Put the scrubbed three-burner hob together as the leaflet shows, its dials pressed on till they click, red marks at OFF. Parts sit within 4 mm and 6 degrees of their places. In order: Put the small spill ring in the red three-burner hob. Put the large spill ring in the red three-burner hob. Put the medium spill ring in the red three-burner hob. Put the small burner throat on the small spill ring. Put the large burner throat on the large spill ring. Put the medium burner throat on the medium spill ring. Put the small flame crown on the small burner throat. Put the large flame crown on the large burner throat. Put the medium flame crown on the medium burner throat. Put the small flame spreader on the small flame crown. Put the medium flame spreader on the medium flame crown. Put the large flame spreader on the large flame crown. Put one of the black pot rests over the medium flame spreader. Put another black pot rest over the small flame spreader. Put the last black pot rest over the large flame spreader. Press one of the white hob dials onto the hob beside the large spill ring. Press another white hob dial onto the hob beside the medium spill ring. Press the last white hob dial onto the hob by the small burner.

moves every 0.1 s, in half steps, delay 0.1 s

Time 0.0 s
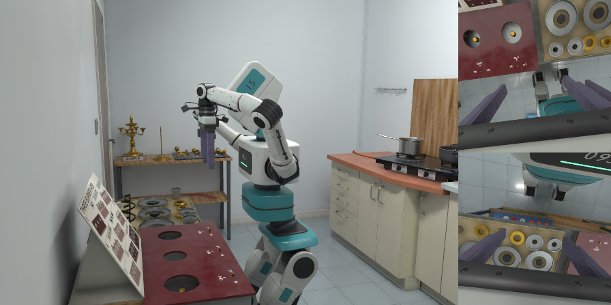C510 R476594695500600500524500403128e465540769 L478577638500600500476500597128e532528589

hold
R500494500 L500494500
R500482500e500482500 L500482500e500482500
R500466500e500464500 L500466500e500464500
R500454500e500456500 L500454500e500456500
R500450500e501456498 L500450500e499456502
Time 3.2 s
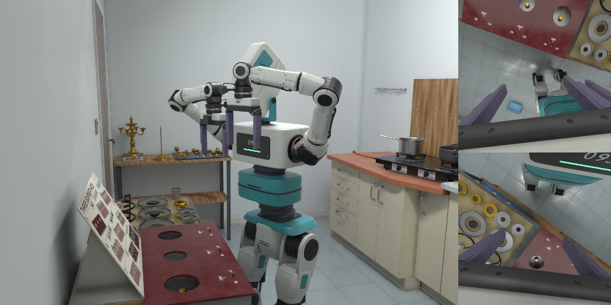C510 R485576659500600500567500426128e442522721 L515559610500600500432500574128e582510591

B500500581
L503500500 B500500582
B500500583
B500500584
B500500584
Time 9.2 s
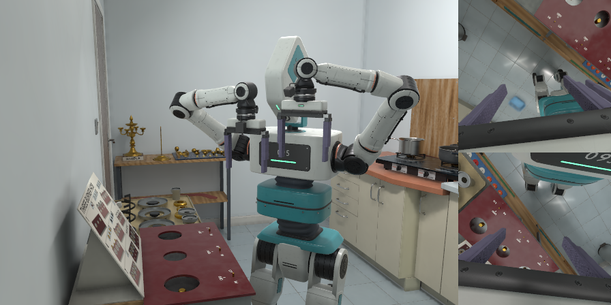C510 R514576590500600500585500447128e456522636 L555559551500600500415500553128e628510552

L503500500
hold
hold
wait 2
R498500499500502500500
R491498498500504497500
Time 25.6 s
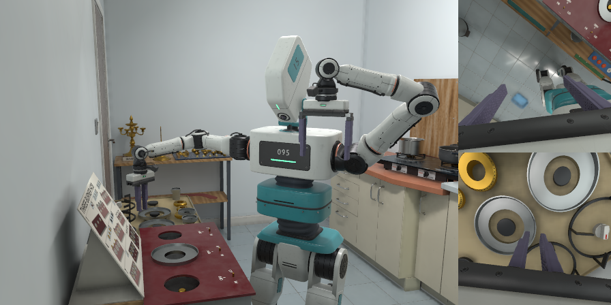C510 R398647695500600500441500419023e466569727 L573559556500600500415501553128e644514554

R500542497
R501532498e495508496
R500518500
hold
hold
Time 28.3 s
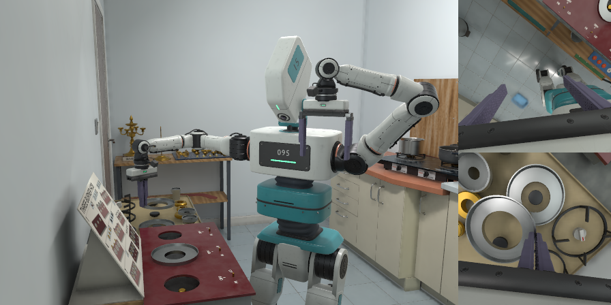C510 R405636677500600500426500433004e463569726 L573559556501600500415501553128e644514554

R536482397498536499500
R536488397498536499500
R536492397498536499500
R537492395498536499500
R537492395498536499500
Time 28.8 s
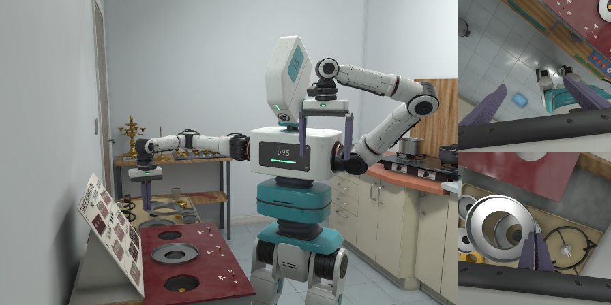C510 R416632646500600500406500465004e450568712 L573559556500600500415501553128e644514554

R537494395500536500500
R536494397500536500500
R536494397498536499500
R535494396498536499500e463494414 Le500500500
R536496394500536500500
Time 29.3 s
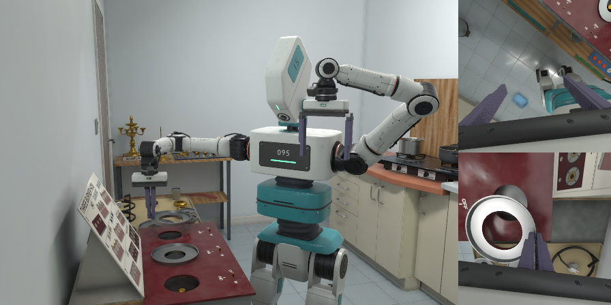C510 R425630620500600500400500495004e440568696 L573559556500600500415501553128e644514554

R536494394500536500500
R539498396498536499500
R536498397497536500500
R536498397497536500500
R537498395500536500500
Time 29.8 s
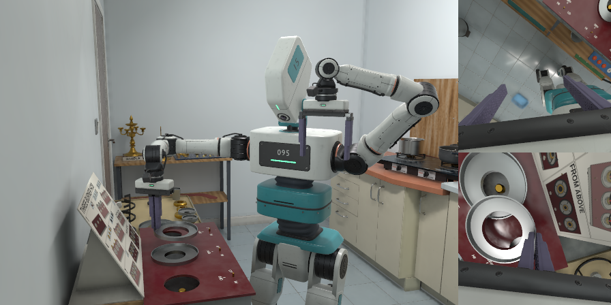C510 R435629591500600501404500529004e434567668 L573559556501600500415501553128e644514554

R537500395500536500500
R537500395497536500500
R537500395497536500500e527490402
R535498396499534502500
R535498396499534502500
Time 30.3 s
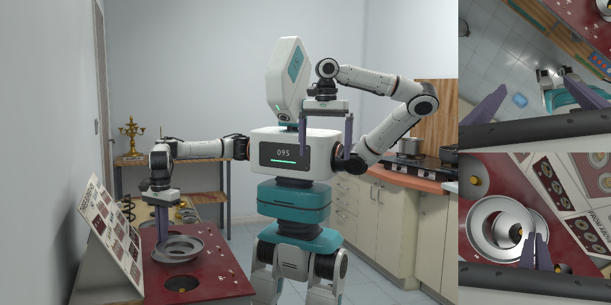C510 R445630562501600501420500560004e438566639 L573559556501600500415501553128e644514554

R536502394497536500500
R535506398497534500500
R529512416497528500500
R520516437499522502500
R508510466499512502500
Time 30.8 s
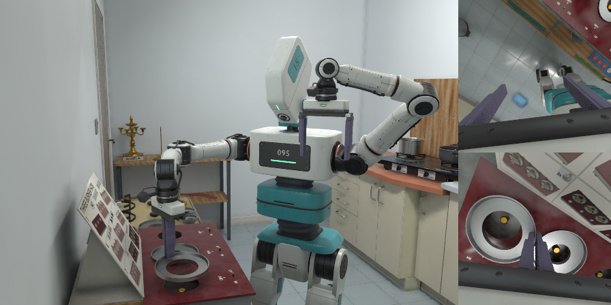C510 R455631536501600501442500581004e453566613 L573559556500600500415501553128e644514554

hold
R497500500497500500500
hold
hold
R497514500
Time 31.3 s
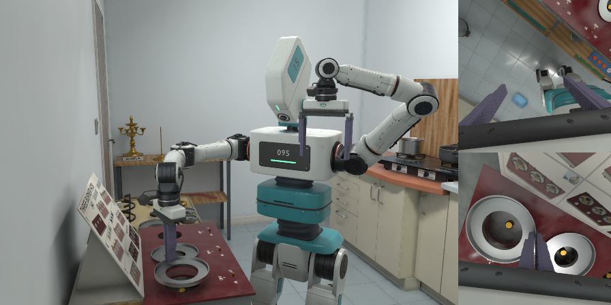C510 R455632534500600500445500583004e457567609 L573559556500600500415501553128e644514554

R496530499
R497532498
R500526500
R502522501
R500518500
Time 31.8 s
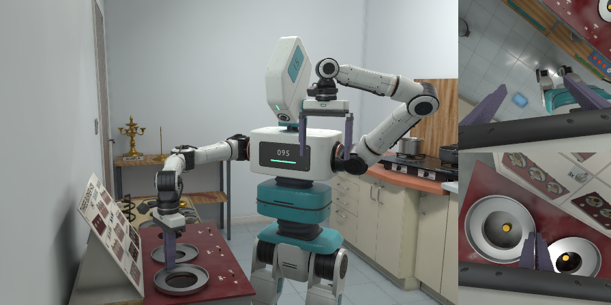C510 R455639534500600500444500583004e457570609 L573559556500600500415501553128e644514554

R498510499
hold
hold
R500500500500500500516
hold
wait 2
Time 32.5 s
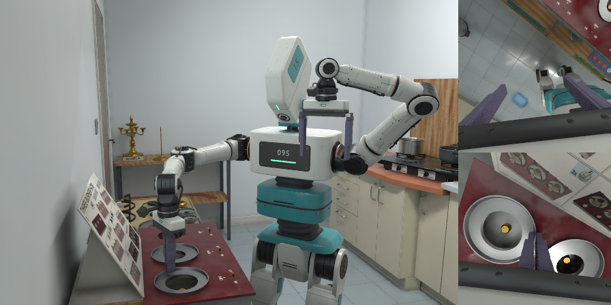C510 R455641534500600500444501583016e457571609 L573559556500600500415501553128e644514554

R500496500
R500478500
R500460507
R495456529
R489462557500498500503
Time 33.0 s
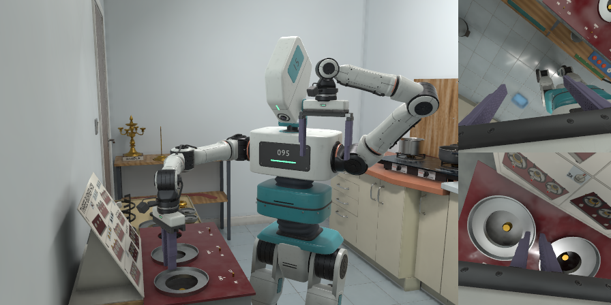C510 R454635535500600500444500583020e454568612 L573559556500600500415500553128e644514554

R484478583500496500500
R483492601500496500500
R482502609501496498500
R482506609503496500503
R482508609503496500500
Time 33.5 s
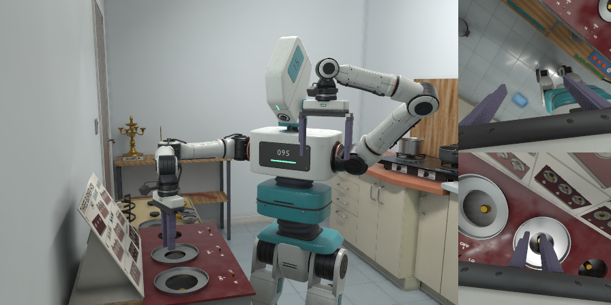C510 R450632560499600499442501581023e438567637 L573559556500600500415500553128e644515554

R482508609502494497500
R480508608502494497500
R480508608503496500500
R482508609503496500500
R482508609501496498500
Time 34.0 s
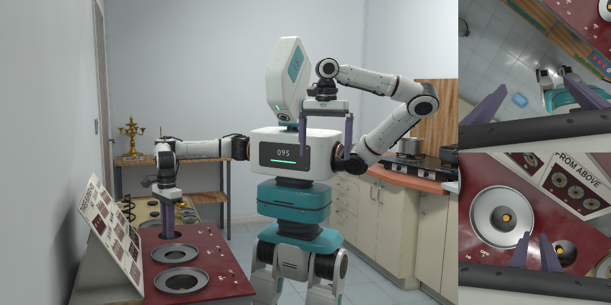C510 R445633589499600499438500579023e433568667 L573559556500600500415500553128e644515554

R481510611501496498500
R481510611503494500500
R480508608
R481506607501496498500
R481510607501496498500
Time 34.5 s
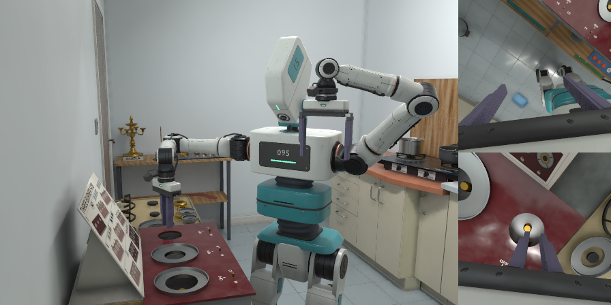C510 R439636619500600499435500576023e441569698 L573559556500600500415500553128e644515554

R481514607503496500500
R483524605503494500500
R483534598e564500577 Le501500498
R485538579500498500500
R490538556500498500500
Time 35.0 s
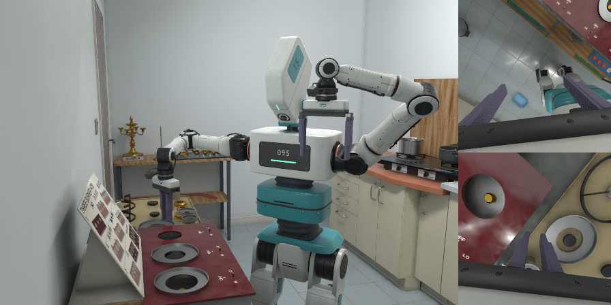C510 R435642647500600500432500573023e457568720 L573559556500600500415500553128e644514554

R495524529
hold
R500500500
hold
R500504500
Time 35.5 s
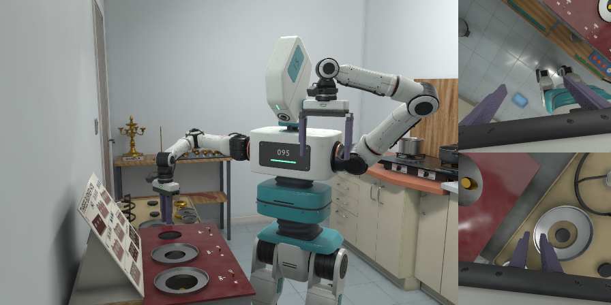C510 R434646652500600500431500573023e459568722 L573559556500600500415501553128e644514554

R498522499
R498538499
R500540500
R502532501
R500518500
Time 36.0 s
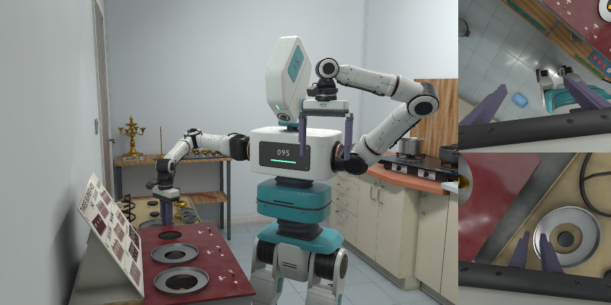C510 R434654652500600500431500573023e458567721 L573559556500600500415501553128e644514554

hold
hold
R500500500500500500477
hold
hold
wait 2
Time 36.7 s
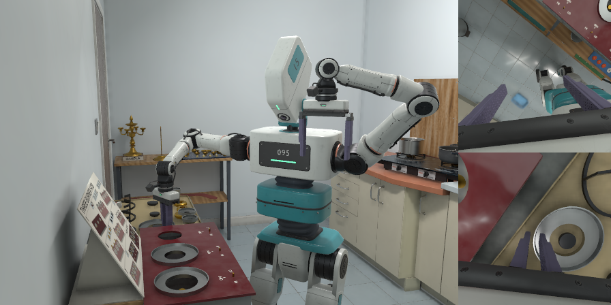C510 R434655652500600500431500573004e457567721 L573559556500600500415501553128e644514554

hold
R500496500
R500480500
R500464500
R500458500
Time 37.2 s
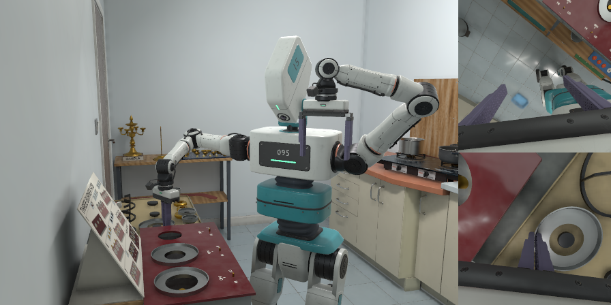C510 R434651652500600500431500573004e458567721 L573559556500600500415501553128e644514554

R500460500e505508506
R500474500
hold
hold
hold
R509482484502494501500
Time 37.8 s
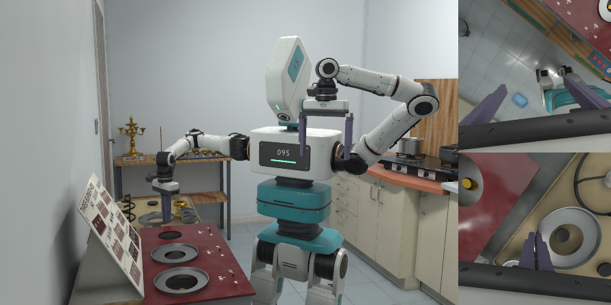C510 R434645652500600500431500573004e459568722 L573559556500600500415501553128e644514554

R518462466502490501500
R530452445500484500500
R540452428500478500500
R547462415500474500500
R551474410500472500500
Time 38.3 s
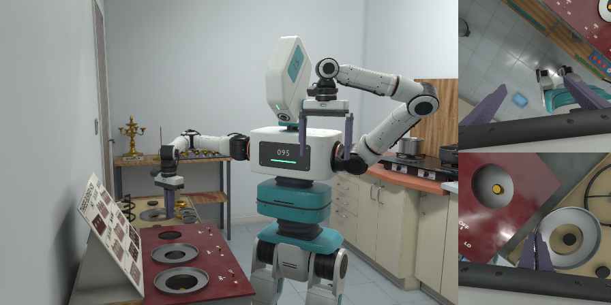C510 R441635639499600500421499562004e449568711 L573559556500600500415501553128e644514554

R552486409500472500500
R552494409498472499500
R550498408498472499500
R550500412498472499500e466496396 Le502500501
R541500426500476500500
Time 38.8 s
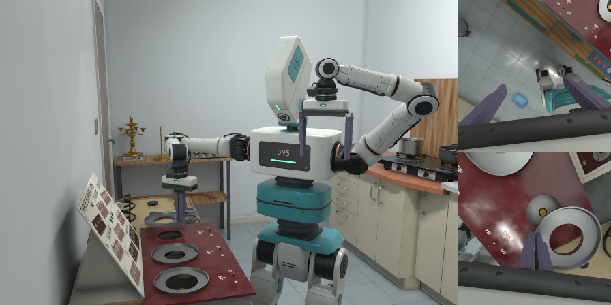C510 R454632616500600500409500541004e437569689 L573559556501600500415501553128e644514554

R531500443500482500500
R516500469
R504500491497498500500
hold
hold
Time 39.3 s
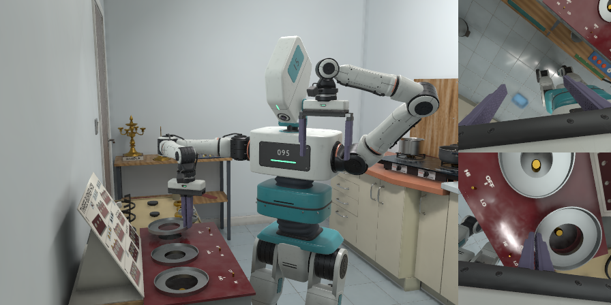C510 R461633604500600500404500528004e434568674 L573559556500600500415501553128e644514554

R500514500
R502528501
R502532501
R500526500
R500522500
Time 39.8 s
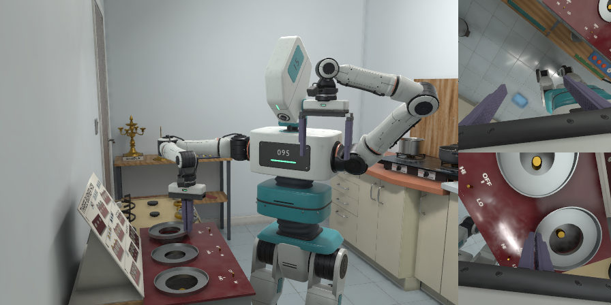C510 R461637604500600500404500528004e434570674 L573559556500600500415501553128e644514554

R500516500
R500510500
hold
hold
hold
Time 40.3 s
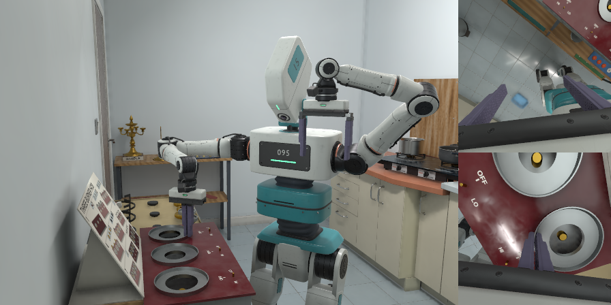C510 R461641604500600500404500528004e434571674 L573559556500600500415501553128e644514554

R500500500500500500516
hold
hold
hold
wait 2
R500488500500500500540
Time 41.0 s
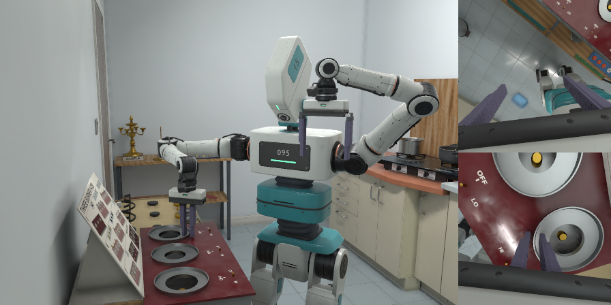C510 R461641604499600500404499528020e434571674 L573559556500600500415501553128e644514554

R499468502500500500540
R495456516498500499536
R487458540
R476468567
R468484588
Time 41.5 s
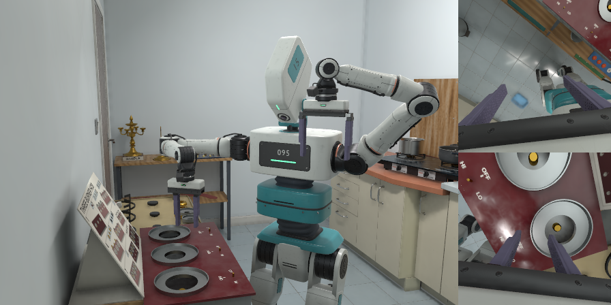C510 R458632612500600499404500528077e436568684 L573559556500600500415500553128e644514554

R465496599
R465502602503500500500
R465502602
R464504603e572504603
R464504603e580506594
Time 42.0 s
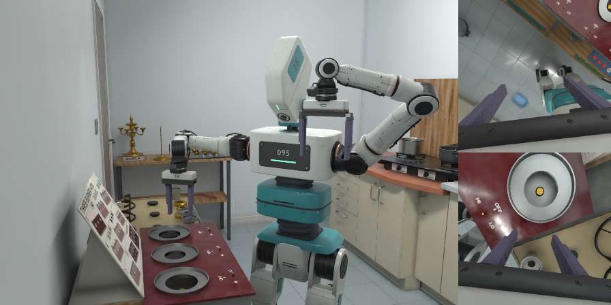C510 R449631637500600499404500528077e448568710 L573559556500600500415500553128e644514554

R465504602e584506582
R465504602e586506568 Le500498500
R464504603e585506560
R464504603e579500548
R464504603e574498539
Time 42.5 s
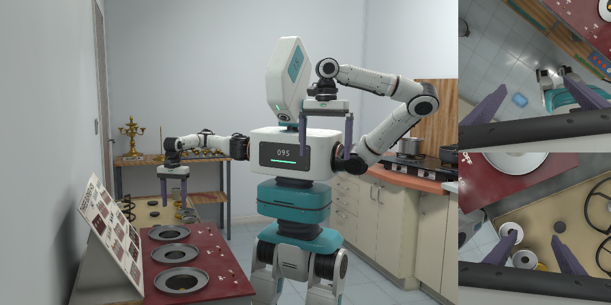C510 R440632665500600499404501528077e471570731 L573559556500600500415501553128e644514554

R465504602e565500530
R465504602e556502523
R464504603e546504515
R464502603e537502511
R467504603e531500509
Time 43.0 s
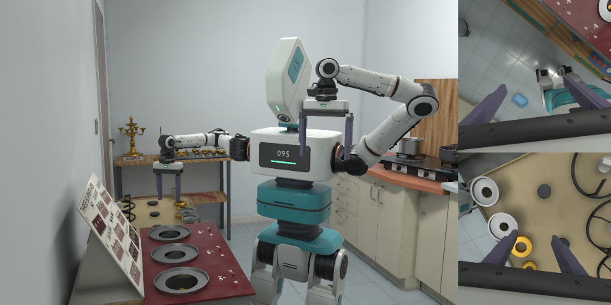C510 R429633697500600499404501528077e490570739 L573559556500600500415501553128e644514554

R468506604e525498507
R471504604e519502505
R473504605
R477504606
R481504607
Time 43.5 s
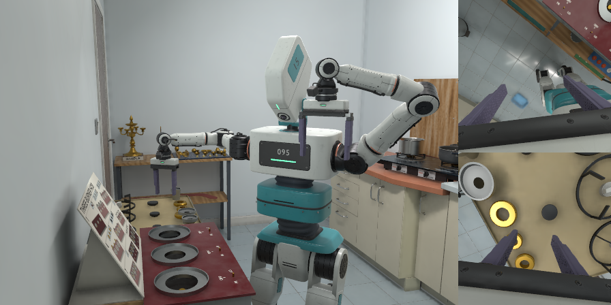C510 R421635725501600499404501528077e495570740 L573559556500600500415500553128e644514554

R489504607e504500501
R496504608e500504500
R504502606e504502501
R511502607e503496500
R519502607e497496500
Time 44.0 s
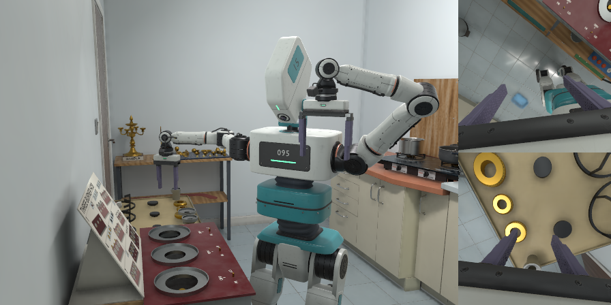C510 R421636752500600499404501528077e495570740 L573559556500600500415501553128e644515554

R520504606e492498497
R520506596e485500496
R516504578e478500496
R510502550
R503500520
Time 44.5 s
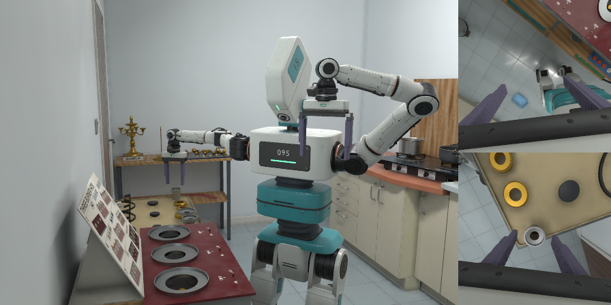C510 R427637777500600499404501528077e491570740 L573559556500600500415500553128e644514554

hold
hold
hold
hold
R497500500
hold
